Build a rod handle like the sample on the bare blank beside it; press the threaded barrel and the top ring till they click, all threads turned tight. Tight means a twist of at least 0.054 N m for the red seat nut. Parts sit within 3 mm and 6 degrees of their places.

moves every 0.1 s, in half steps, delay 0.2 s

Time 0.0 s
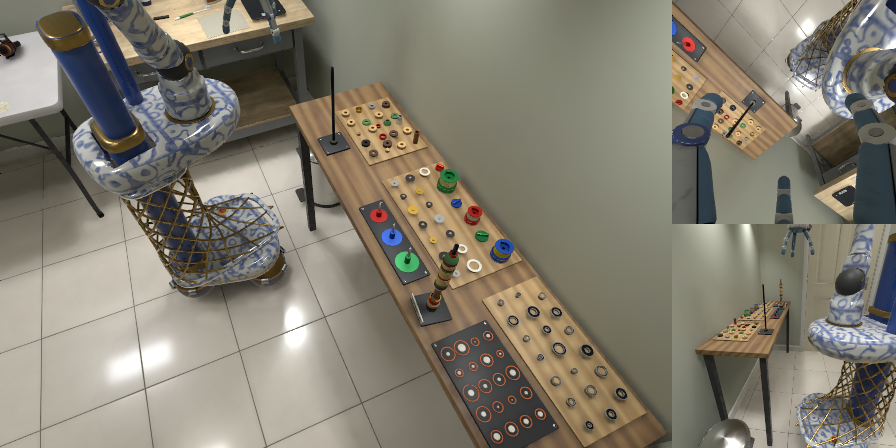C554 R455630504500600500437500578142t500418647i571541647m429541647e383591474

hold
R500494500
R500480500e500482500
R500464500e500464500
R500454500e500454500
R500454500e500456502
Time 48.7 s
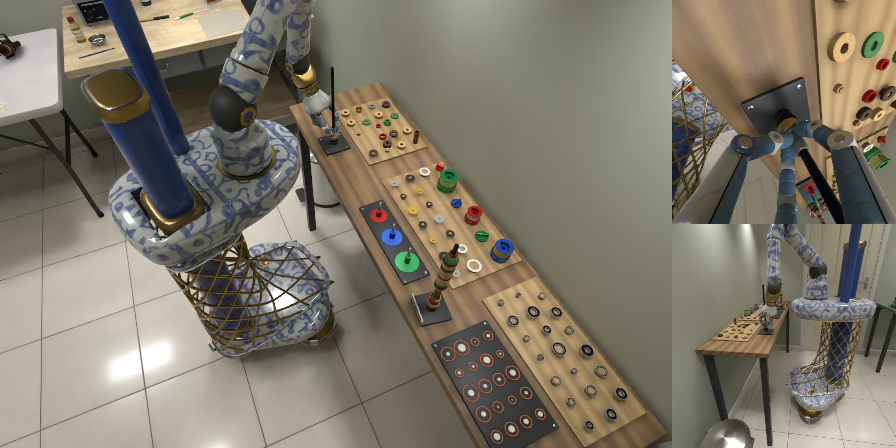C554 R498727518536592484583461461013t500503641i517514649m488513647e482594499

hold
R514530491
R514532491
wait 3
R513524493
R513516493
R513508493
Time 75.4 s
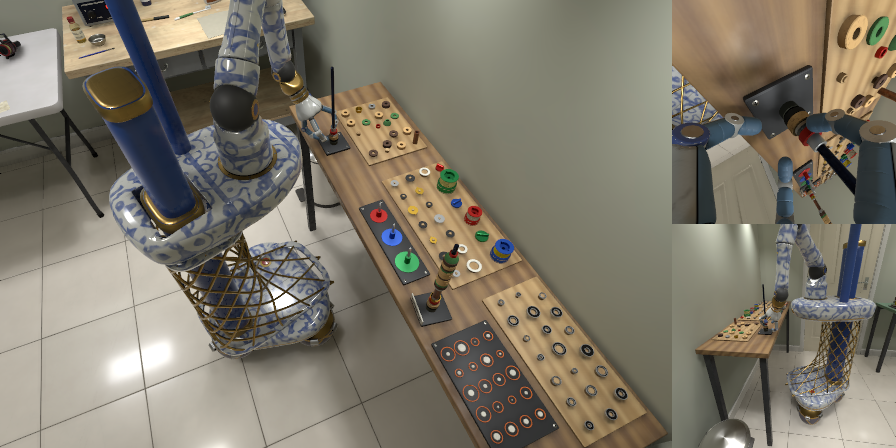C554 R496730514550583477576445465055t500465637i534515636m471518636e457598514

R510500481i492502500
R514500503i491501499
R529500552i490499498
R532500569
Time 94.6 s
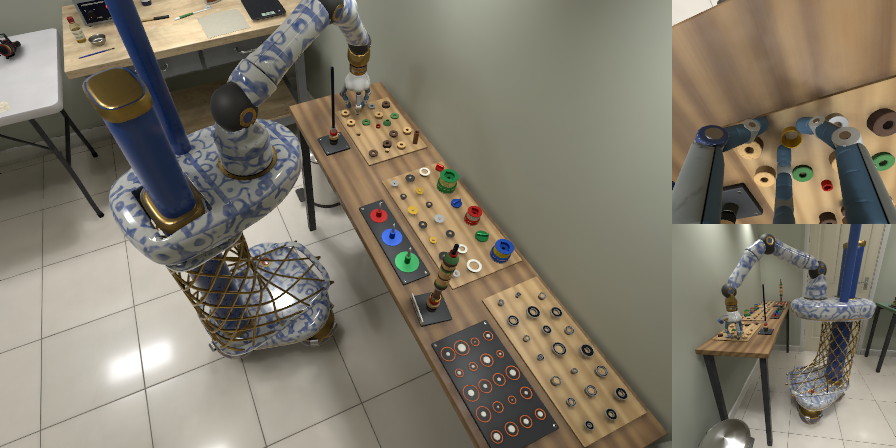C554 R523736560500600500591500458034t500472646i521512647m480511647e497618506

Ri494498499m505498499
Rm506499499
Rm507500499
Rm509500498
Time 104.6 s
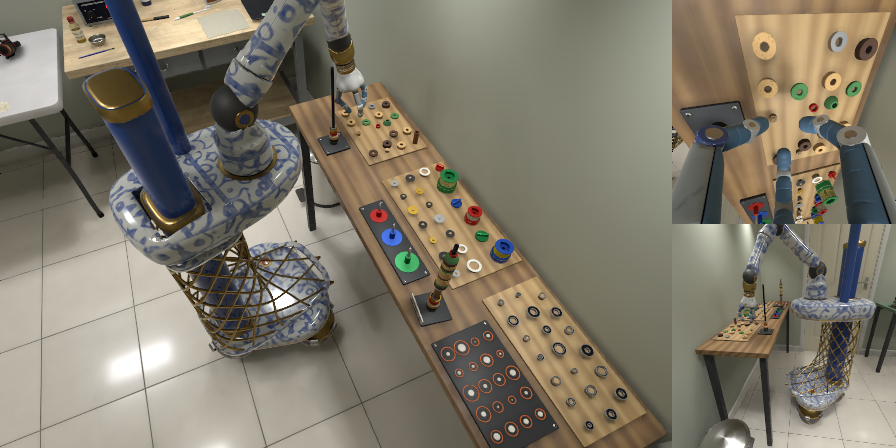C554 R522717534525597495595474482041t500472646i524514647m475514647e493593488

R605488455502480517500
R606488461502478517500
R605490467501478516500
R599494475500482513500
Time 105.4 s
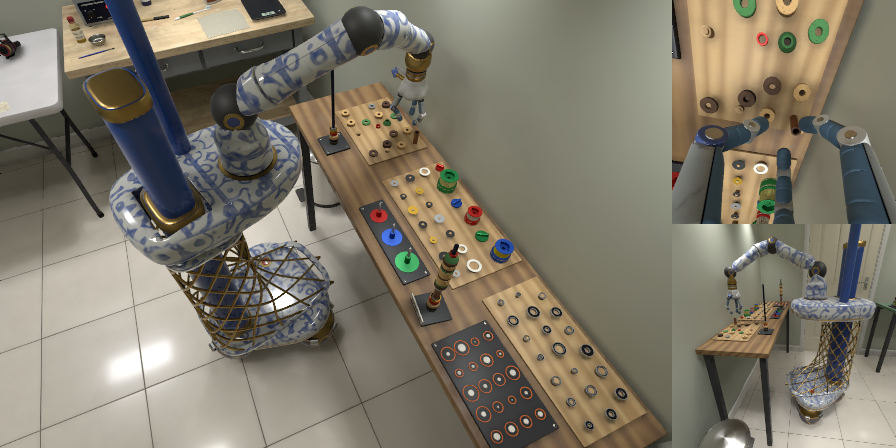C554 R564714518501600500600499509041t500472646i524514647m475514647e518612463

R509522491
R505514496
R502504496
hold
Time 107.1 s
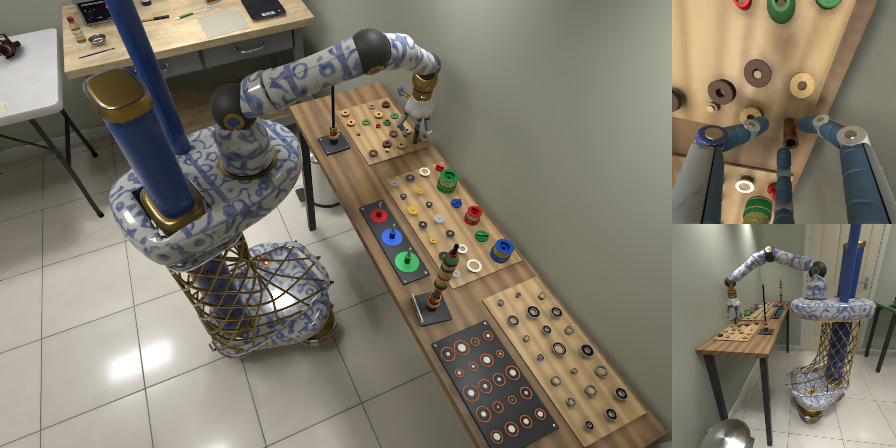C554 R570729515500600500599500512041t500472646i524514647m475514647e523624463

hold
hold
Ri497498501m503499501
Ri497498501m503499501
Ri497498500m503498500
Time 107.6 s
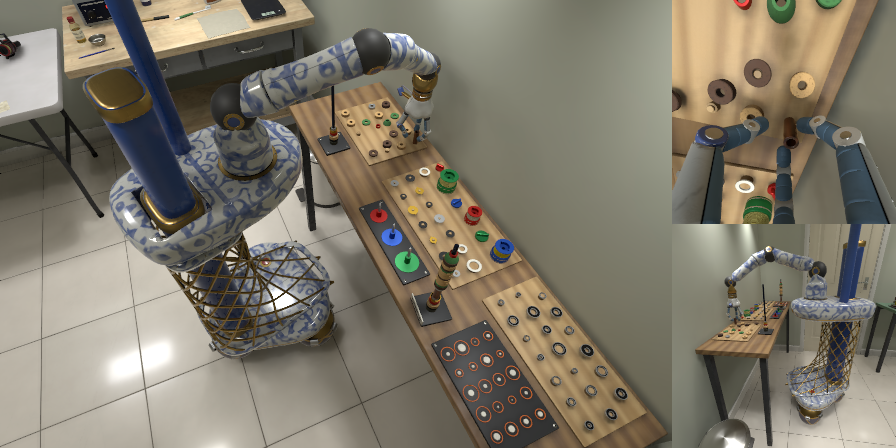C554 R570729515500600500599500512037t500472646i522512647m478512648e523624463

Ri496498499m504497499
Ri495498499m505497499
Ri495498499
Ri496498499m505498499
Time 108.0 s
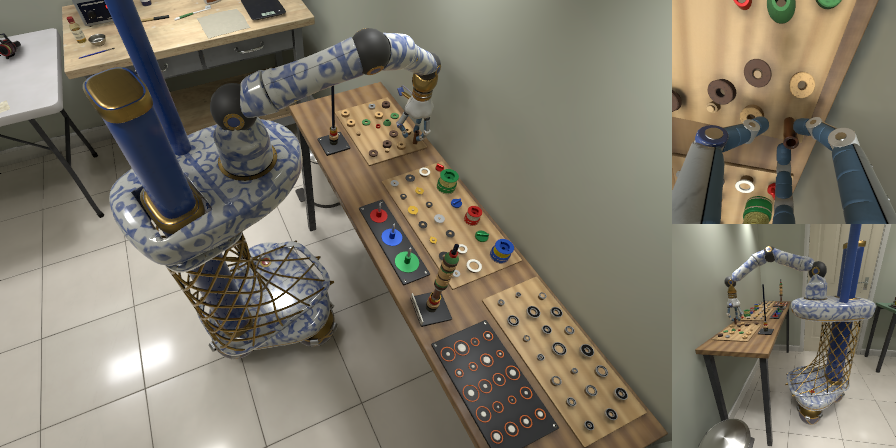C554 R570729515500600500599500512031t500472646i518510648m482510648e523624463

Ri496497499m505498499
hold
R500496500i496499500m505498499
R500486500i495500499m506498498
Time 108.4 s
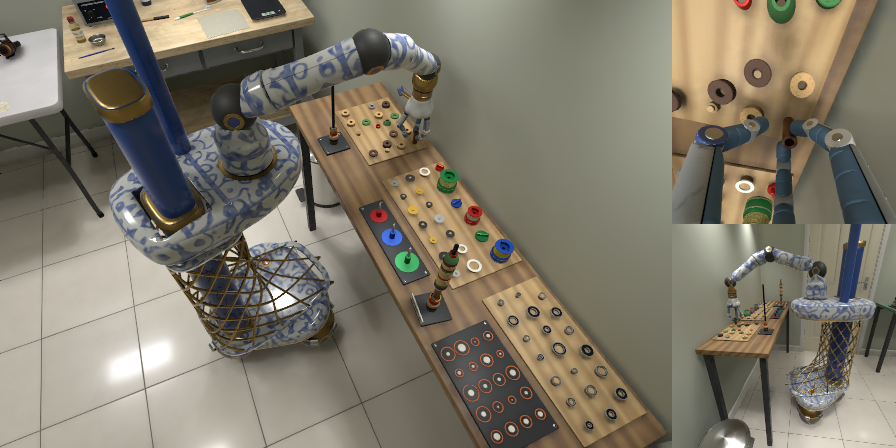C554 R570729515500600500599500512026t500472646i515508647m485508648e523624463

R500472500i493501499m507498498
R496456500i491501497m508499496
R487444500500502500500i490501497m509499497
R474434502500506500500
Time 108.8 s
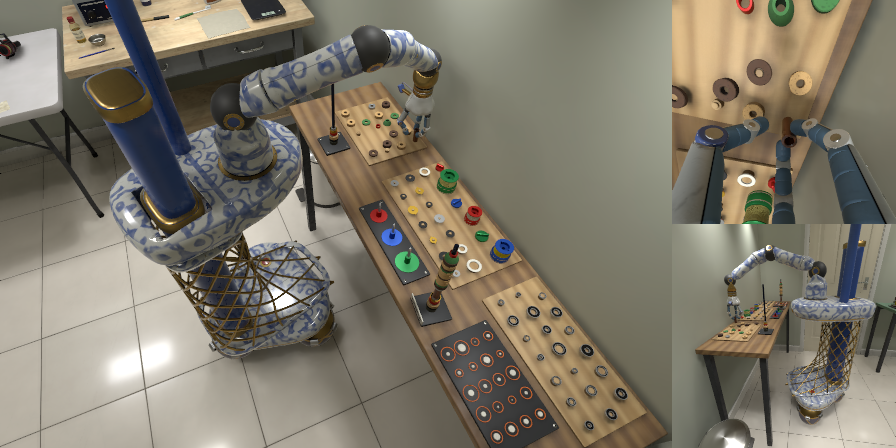C554 R570724515500600500599500512025t500472646i515509649m486507648e523622463

R460426504499508502500e474440484
R445420505499510502500e466432482
R436418505499514502500e456426484
R430420504499516502500e450426487
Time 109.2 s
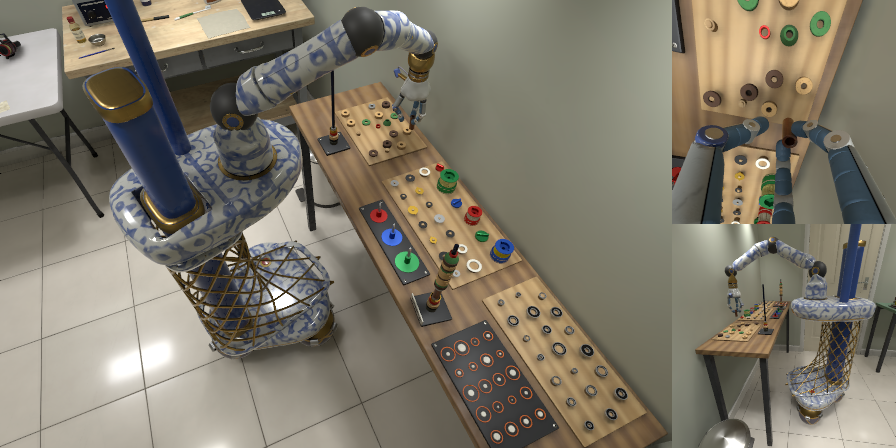C554 R564710515500600500600500507025t500472646i514510649m486507648e518611461

R427420505499516502500e446428487
R426420504499516502500e443432488
R426420504499518502500
R426422504499518502500
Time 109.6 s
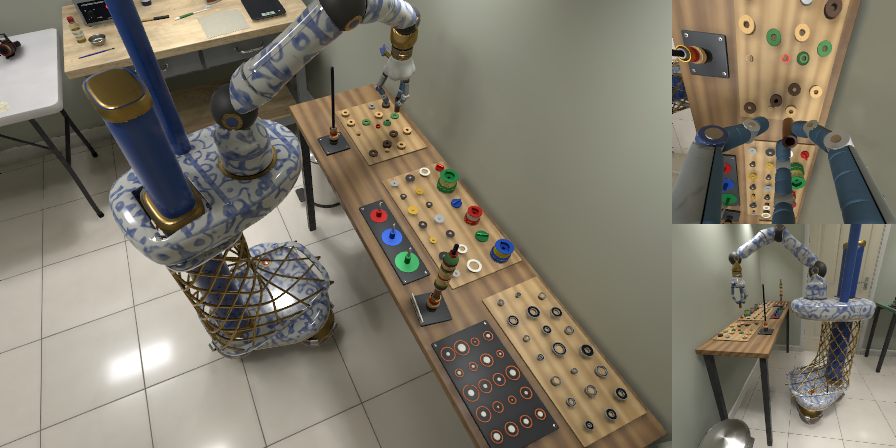C554 R551695516501600500600499498025t500472646i514510649m486507648e508595458

R427422505499518502500
R429420506501518503500
R430418504501518503500
R429418506499518502500
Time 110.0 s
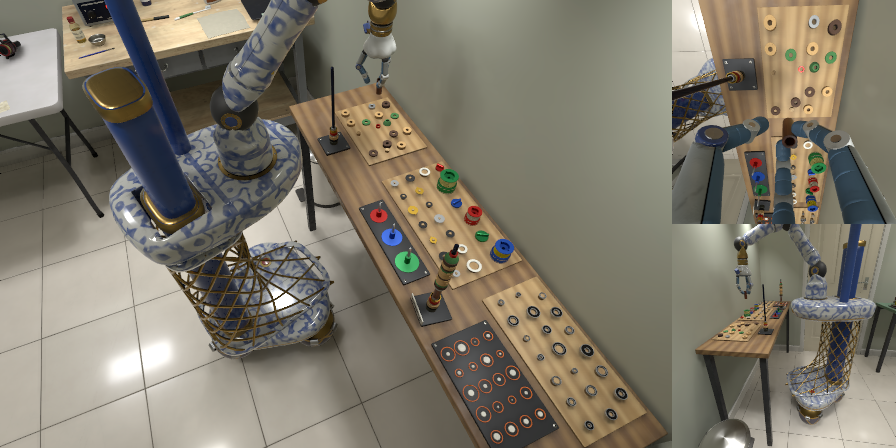C554 R533677517501600500599499483025t500472646i514510649m486507648e493582456

R429418506499516502500e424464494
R429418506499516502500
R430420504499516502500
R429424506501516503500
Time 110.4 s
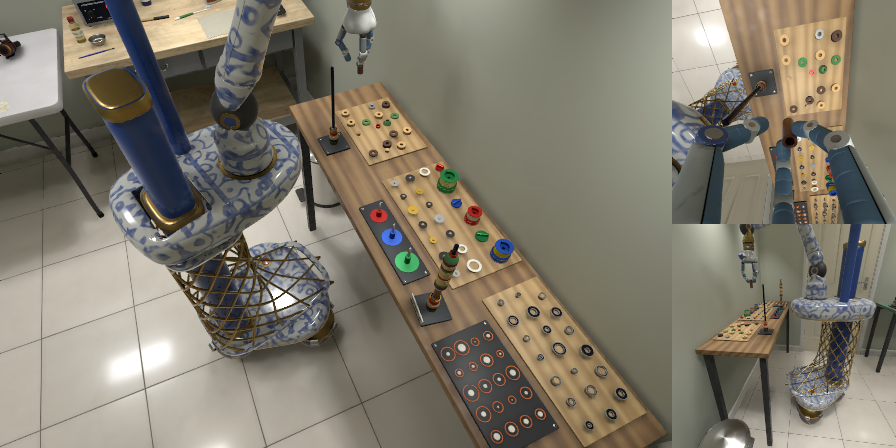C554 R519660518501600500596499471025t500472646i514510649m486507648e476572455

R433432503501514503500
R443452497499512502500
R455472495499510502500
R475498491
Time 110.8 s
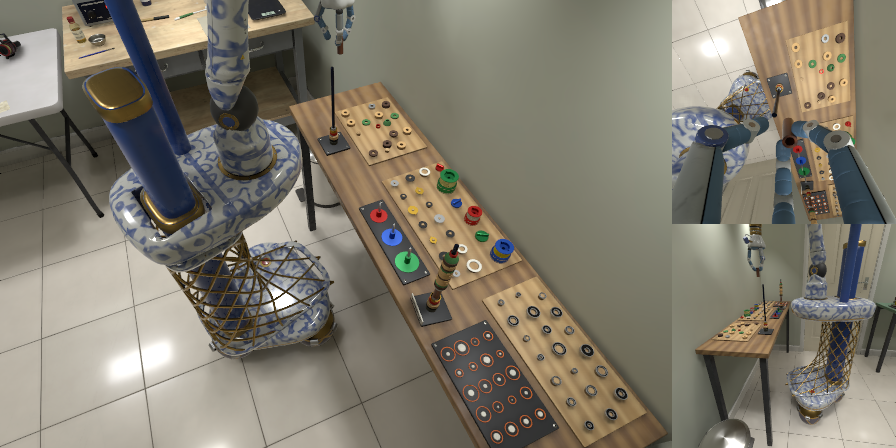C554 R504645519501600500592499461025t500472646i514510649m486507648e457567455

R493516487
R503518490
R503512495
hold
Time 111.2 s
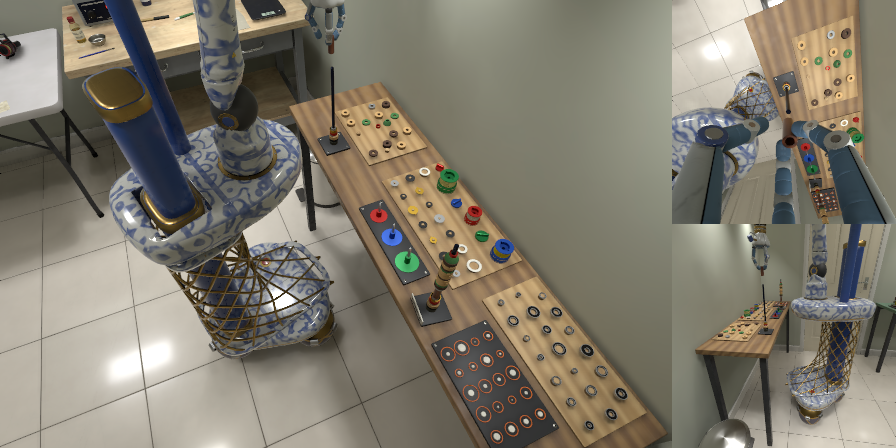C554 R500645517500600500591500458025t500472646i514510649m486507648e448566456

R501502498
hold
R500500500
R500502500
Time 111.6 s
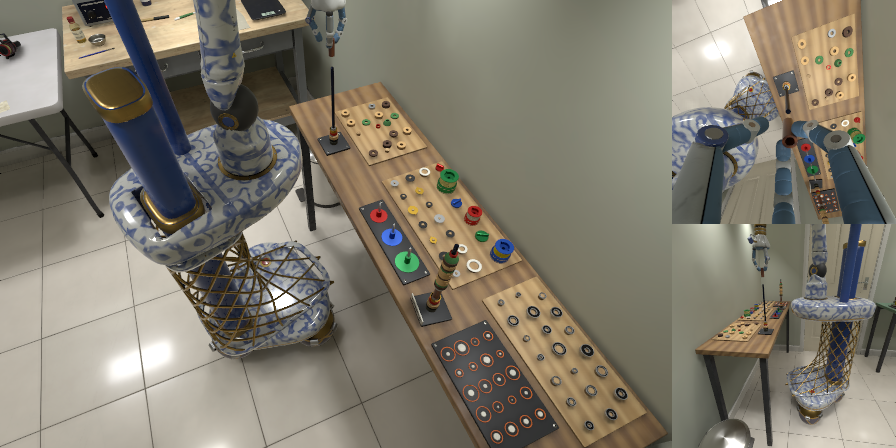C554 R500646517500600500591500458025t500472646i514510649m486507648e448566456

R499516502
R501530503
R502536501
R502534501
R500526500
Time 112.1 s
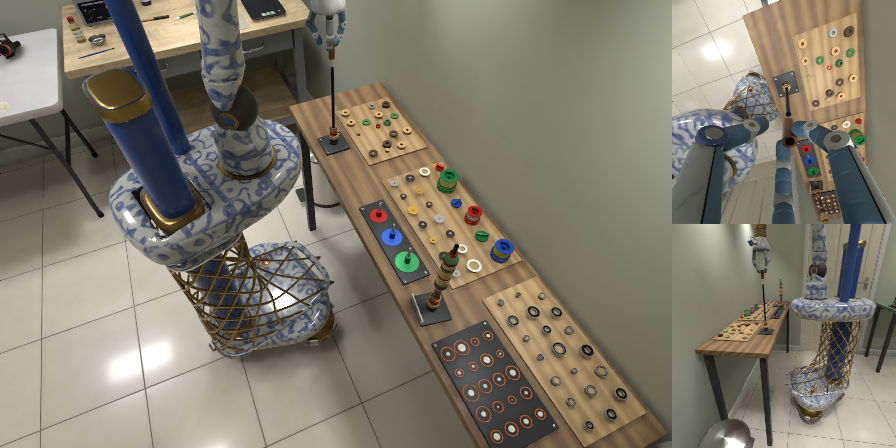C554 R500649517500600500591500458025t500472646i514510649m486507648e450566456

R502516501
R500512500
R500510500
R500506500
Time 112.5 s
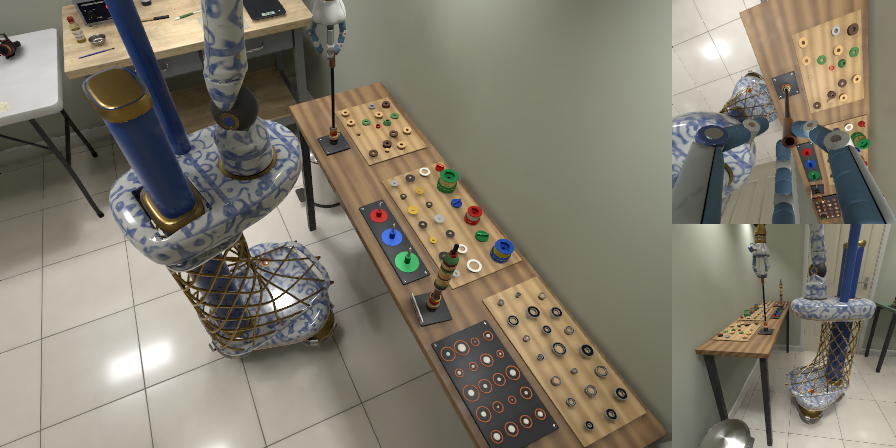C554 R500655517500600500591500458025t500472646i514510649m486507648e454567456

hold
hold
hold
R500514500
R500530500
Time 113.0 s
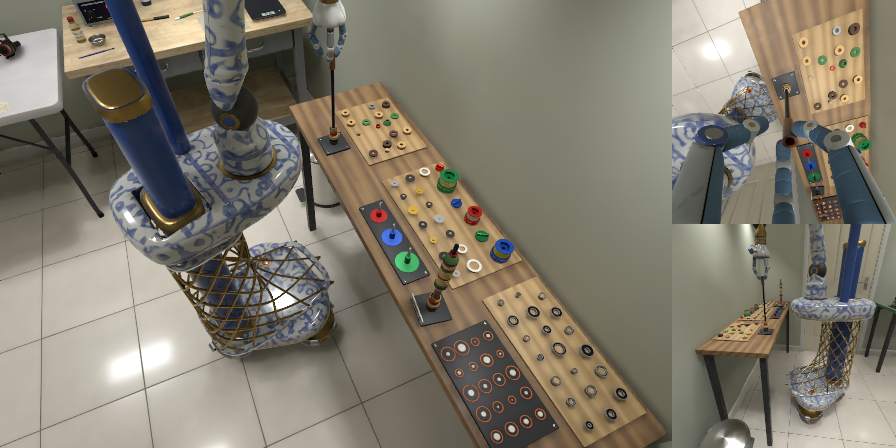C554 R500657517500600500591500458025t500472646i514510649m486507648e454567456

R500546500499500497500
R497554501497500494500
R496552503492502485500m507500497
R496546503490500477500i492498497
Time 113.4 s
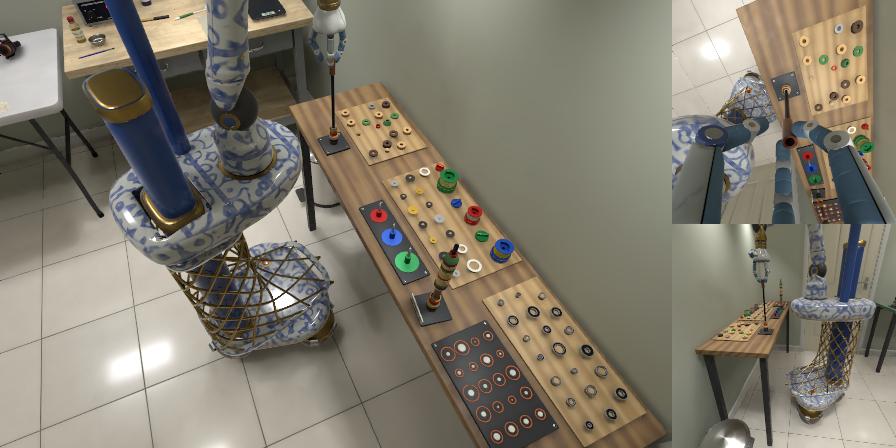C554 R500662517500600500591499458025t500472646i514511649m485507648e458567456

R495542502487500473500m508500497
R495540502486500470500i494498497m509499497
R495544502485500468500e533514531
R495550502487500468500
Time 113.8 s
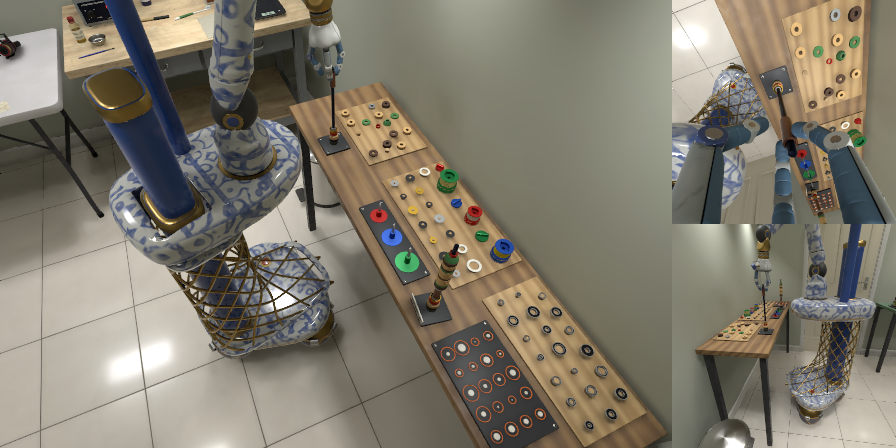C554 R500673517515599492589483458026t500472646i514511648m485507648e463568459

R496572503491500477500
R496594503493500487500
R499602502
R500598500e557548559
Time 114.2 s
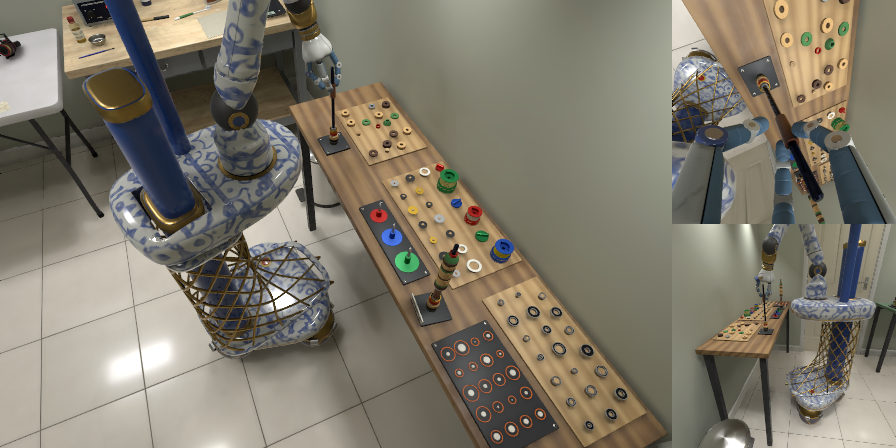C554 R500684517534592484584462460026t500472646i514511648m485507648e471572467

R498586499e547546552
R497570501e536540544
R497550501e522530532
R498532499e512520520
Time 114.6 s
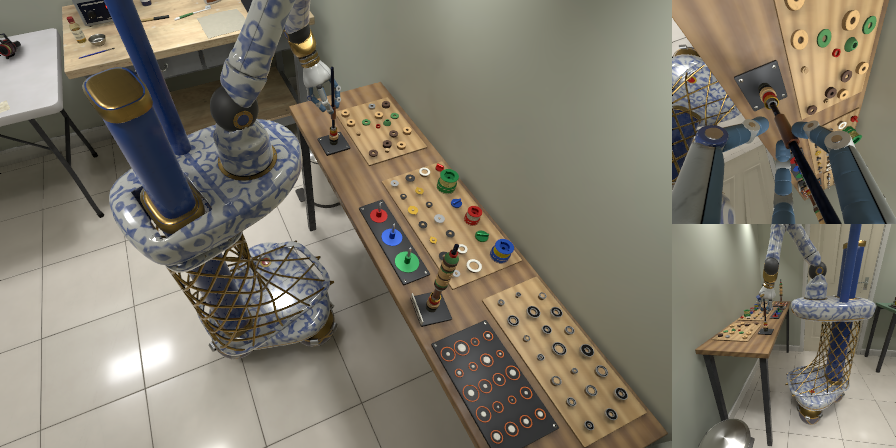C554 R500705518536591482583459461026t500472646i514511648m485507648e484583481

R500516500e506510510
Re504502502
hold
hold
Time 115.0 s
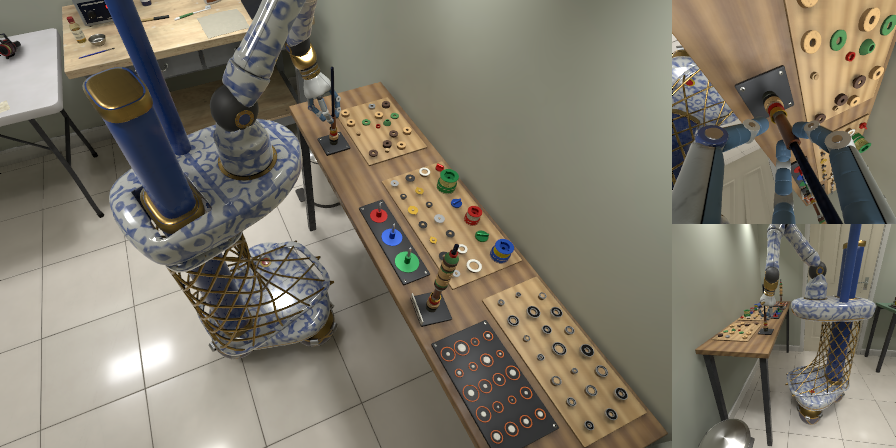C554 R499713518536591482583459461026t500472646i514512648m485508648e487587486

Ri503502499m497502499
hold
hold
Ri505502500m496502500
Ri505502501m496503500
